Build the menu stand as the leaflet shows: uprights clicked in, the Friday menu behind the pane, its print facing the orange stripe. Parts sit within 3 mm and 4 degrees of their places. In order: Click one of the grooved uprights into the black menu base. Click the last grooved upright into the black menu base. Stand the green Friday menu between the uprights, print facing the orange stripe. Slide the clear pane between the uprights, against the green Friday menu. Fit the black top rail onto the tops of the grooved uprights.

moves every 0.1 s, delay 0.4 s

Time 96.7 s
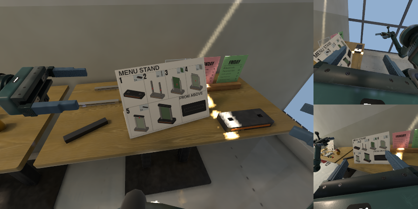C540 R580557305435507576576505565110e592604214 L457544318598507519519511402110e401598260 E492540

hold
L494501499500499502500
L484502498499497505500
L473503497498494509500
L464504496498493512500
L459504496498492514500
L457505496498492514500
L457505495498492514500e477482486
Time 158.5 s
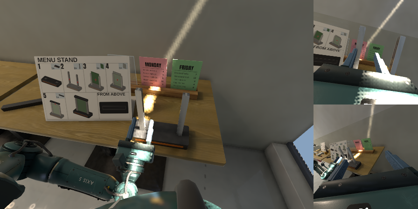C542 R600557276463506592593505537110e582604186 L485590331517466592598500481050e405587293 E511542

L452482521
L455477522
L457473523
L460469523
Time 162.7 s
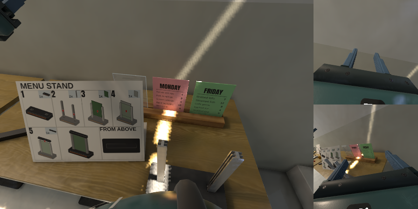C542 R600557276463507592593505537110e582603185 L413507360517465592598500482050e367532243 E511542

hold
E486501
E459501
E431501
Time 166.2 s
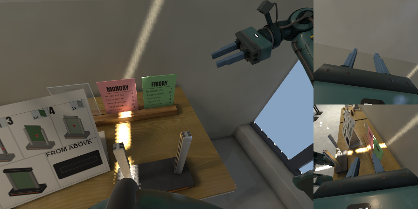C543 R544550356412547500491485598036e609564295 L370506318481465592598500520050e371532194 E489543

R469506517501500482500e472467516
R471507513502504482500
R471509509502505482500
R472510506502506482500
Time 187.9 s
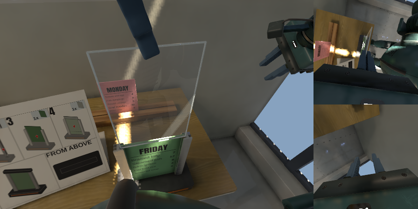C542 R580552342501586551491449586036e629537267 L498518292533594506519500402002e410495277 E489542

L500499500
hold
hold
L500496500
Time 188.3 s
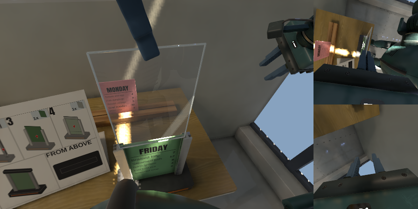C542 R580552342501586551491449586036e629538267 L498519292533594506519500402002e410495278 E489542

L500493500
hold
hold
hold
L500501500
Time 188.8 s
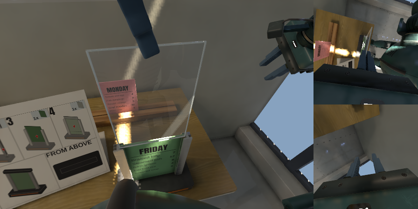C542 R580552342501586551491449586036e629538267 L498518292533594506519500402002e410495277 E489542

L501503500
L501504501
L500505502
L500506501
L500506500
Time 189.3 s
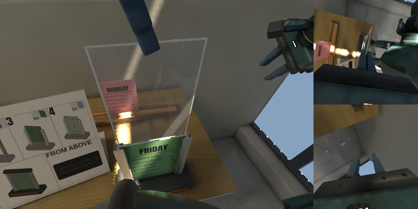C542 R580552343501586551491449585036e629537267 L498517292533594506519500402002e411494277 E489542

L500505500
L500503500
hold
hold
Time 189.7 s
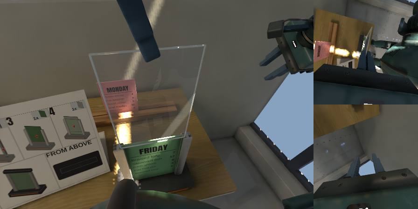C542 R580552342501586551491449586036e629537267 L498520292533594506519500402002e410495278 E489542

L500510500
L500522500
L500533500
L500537500
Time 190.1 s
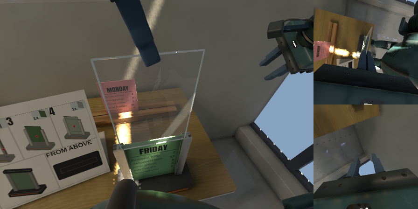C542 R580552342501586551491449586036e629537267 L498521292533594506519500402002e410496278 E489542

L500539500
L500539500
L500540500e495513505
L500540500
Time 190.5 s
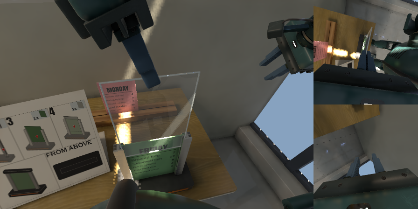C542 R580552342501586551491449586036e629537267 L498532292533594506519500402002e408499280 E489542

L501539500500501500500
L501537500
L500531500
L500525500
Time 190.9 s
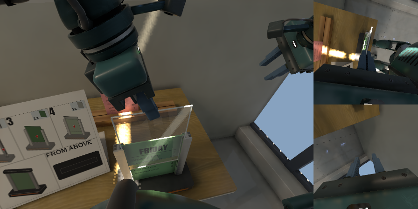C542 R580552343501586551491449585036e629538267 L498549292534594506519500402002e406506283 E489542

L500518500
L500512500
L500506500
hold
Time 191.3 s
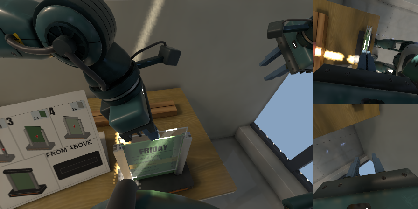C542 R580552342501586551491449586036e629538267 L498564292534594506518500402002e405512285 E489542

hold
L500500500501500500534
hold
hold
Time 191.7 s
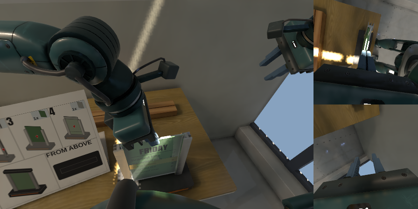C542 R580552342501586551491449586036e629538267 L498568292534594506518500402002e405515286 E489542

hold
hold
hold
L499498500
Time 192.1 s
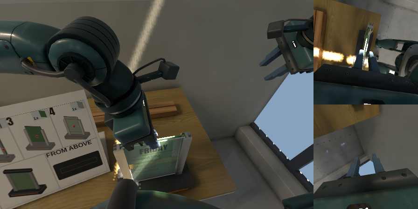C542 R580552343501586551491449585036e629537267 L498568292534594507518500402020e405515286 E489542

L497488500
L492477499499500501526
L478477498
L462485497e467500475
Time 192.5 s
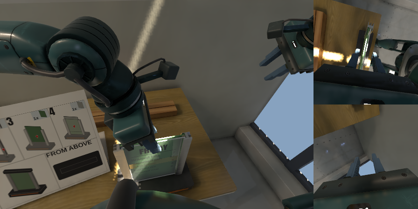C542 R580552342501586551491449586036e629537267 L498568292534594507518500402036e405515286 E489542

L451495496499499501500
L448502495499498501500
L447506495500498502500
L446508494
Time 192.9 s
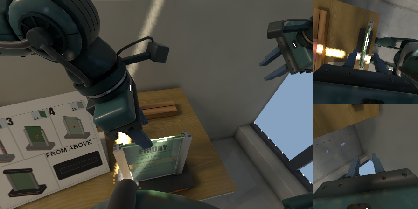C542 R580552343501586551491449585036e628538267 L494561292533594506518500402047e401513283 E489542

L446508493500499503500
L446509492500498503500e471518451
L447510492500497503500e475517448
L447510491501497503500e480518446
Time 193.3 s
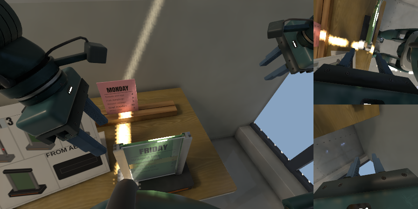C542 R580552343501586551491449585036e629538267 L469561290531595507521500402062e383518268 E489542

L446511491501497504500
L446512491501497504500
L447512490501496504500
L447512489501496504500
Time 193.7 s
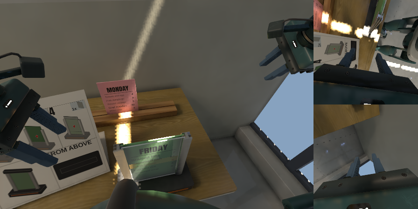C542 R580552343501586551491449585036e629538267 L447565287528596508524501403062e369527247 E489542

L448512488501495504500
L448513488501495504500
L448513488501495504500
L448513487500495504500e511512465
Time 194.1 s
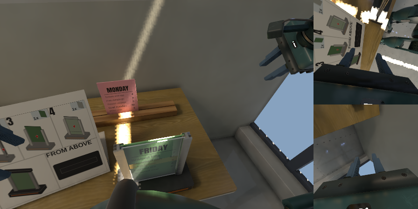C542 R580552343501586551491449586036e629538267 L424570283523597512529505404062e364535223 E489542

L448513486500494504500
L448512486500494504500
L448512485499494504500
L449512485498494504500
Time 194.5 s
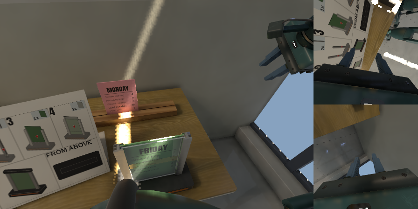C542 R580552343501586551491449586036e629538267 L405574278519597515534508406062e367541203 E489542

L449511486498493504500e506503487
L448511486498493504500e504504493
L448510486497494504500e502502496
L448511486496494504500e499498502
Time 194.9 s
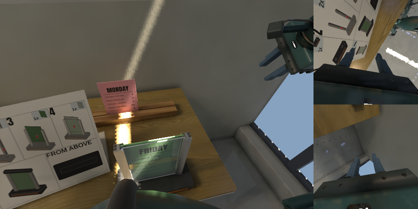C542 R580552343501586551491449585036e629538267 L379580272512598516543509410062e371545191 E489542

L447512488495494505500e496495507
L447512490494493506500e494496512
L448514494493493507500
L448516497492493508500
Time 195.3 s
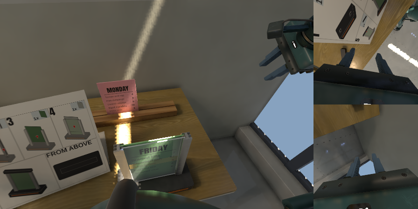C542 R580552343501586551491449585036e629538267 L357585266506599513550508414062e373546187 E489542

L449520503491494509500
L452523510489494510500
L460526520488495511500
L468529527488497512500
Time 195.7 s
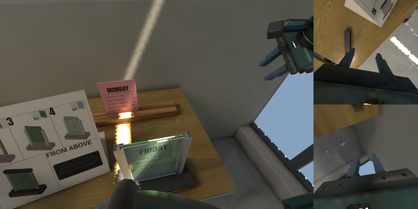C542 R580552343501586551491449585036e629538267 L337590262498600505557505418062e371544192 E489542

L477534526490499511500
L485537521493500508500
L492533512497500505500
L496526505
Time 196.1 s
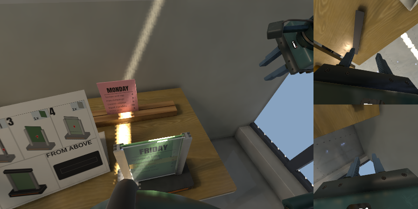C542 R580552342501586551491449585036e629538267 L316601267484598487564500424062e366541208 E489542

L499515501
hold
hold
hold
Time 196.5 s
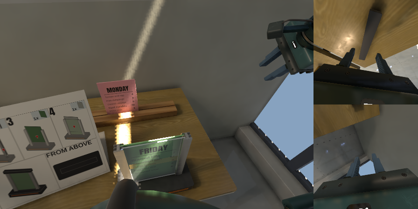C542 R580552342501586551491449586036e629538267 L309616273475594478565500424062e364543225 E489542

L500508501
L501517500500501500500
L501520499
L500518500
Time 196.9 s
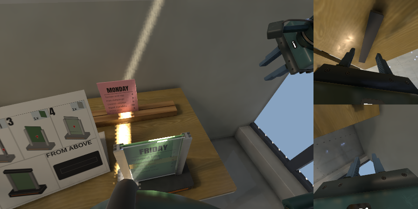C542 R580552343501586551491449585036e629538267 L309618273474594478565500424062e364544226 E489542

L499515500
L498512499
L499507499
hold
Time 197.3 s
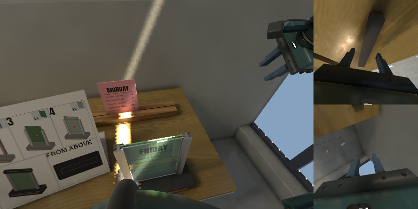C542 R580552343501586551491449585036e629538267 L310625273474594478564500423062e365545228 E489542

hold
L500500500500500500460
L500500500500500500460
L500500500500500500460
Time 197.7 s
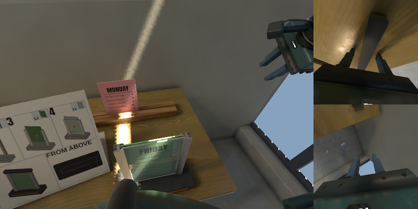C542 R580552343501586551491449585036e629538267 L309629273474594478564500424062e365547230 E489542

L500500500500500500460
L500500500500500500460
hold
hold
hold
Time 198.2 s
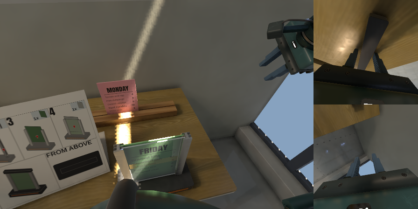C542 R580552343501586551491449585036e629538267 L309629273474594478564500423045e365547230 E489542

E500501
E500505
E500508
hold
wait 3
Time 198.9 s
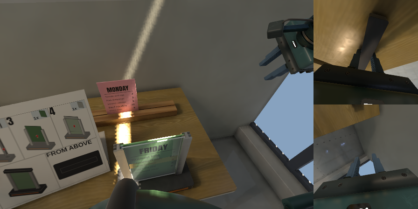C543 R580552343501586551491449585036e629537267 L309629273474594478564500424029e365547230 E489543

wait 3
L500488500
L500475499500501500500
L502467494501504501500
L504469488502508501500
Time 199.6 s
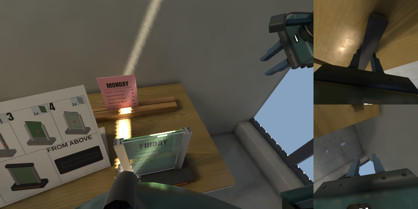C544 R580551343501586551491449585036e629537268 L309628273474594478564500424029e365546230 E489544

L505479482503513501500
L506490479503516501500
L507494477503518502500e508497456
Re500501501 L508493478503519502500e511500456
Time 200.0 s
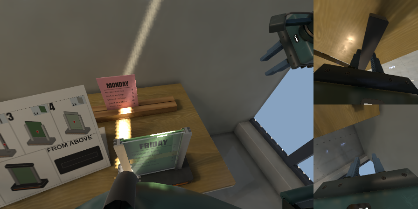C544 R580551343501586551491449586036e629537267 L310618271472594481561502421029e364543225 E489544

L510490479503519501500
L512489481503518501500
L514487483502518501500
L516484486501519502500
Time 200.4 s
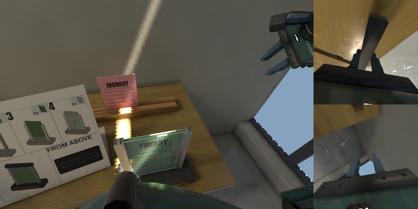C544 R580551343501586551491449586036e629537268 L312613264467594491543506410029e366540206 E489544

L517480488501519501500
L517477489501518501500e517501472
L519475493500518501500e517503474
L522474497500519501500
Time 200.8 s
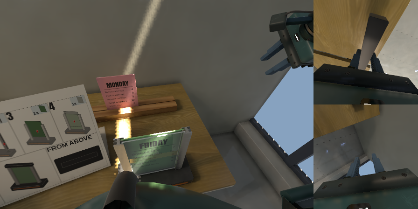C544 R580551343501586551491449585036e629537268 L317608256464593505516511402029e372540189 E489544

L526473501500519500500
L529472505500519500500
L531471509499519500500
L533470512499519500500e505501495
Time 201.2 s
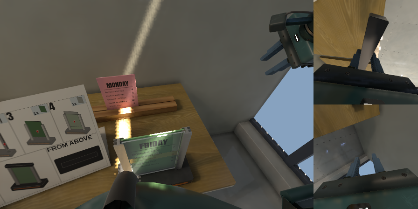C544 R580551343501586551491449585036e629537268 L326597251465592517484512402029e380540177 E489544

L535470515499519500500e500503499
L537470518499518500500
L540471521500519500500
L541473523500519499500
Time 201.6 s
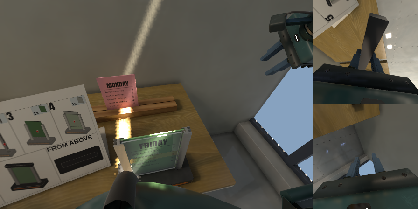C544 R580551343501586551491449586036e629537268 L337586253470592525460512409029e385538171 E489544

L543474525500519499500e485503517
L544476526500519499500
L545479526500519500500
L546482526500519500500
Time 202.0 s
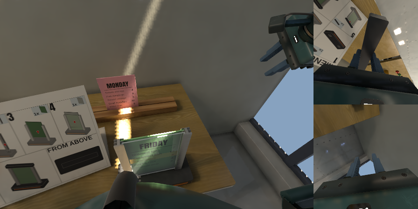C544 R580552343501586551491449586036e629537267 L355573261478592532434510426029e385539171 E489544

L547484526500519499500
L548485526500519499500
L548487524501519499500
L547489522501519500500
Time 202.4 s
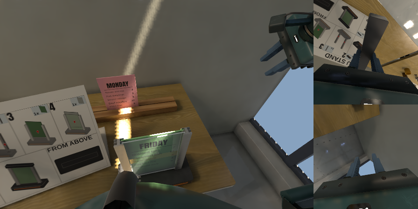C544 R580552343501586551491449586036e629537268 L374563271488592537416510447029e378539179 E489544

L547490521501519500500
L547492520501519500500
L547494517501519500500
L546495516501519500500
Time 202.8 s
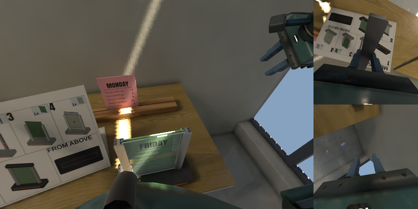C544 R580552343501586551491449586036e629537267 L392557280498592538405510470029e370538195 E489544

L546496514501519500500
L545497513501519501500e502495548
L544498511501519501500e505494546
L544498510501519501500e507493544
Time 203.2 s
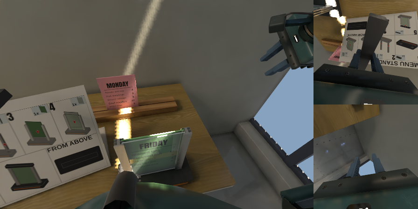C544 R580552343501586551491449585036e629537268 L415554289509592538400509501029e365537215 E489544

L543499509501519501500
L542499507501519501500
L542500505501519501500
L541501504501519501500
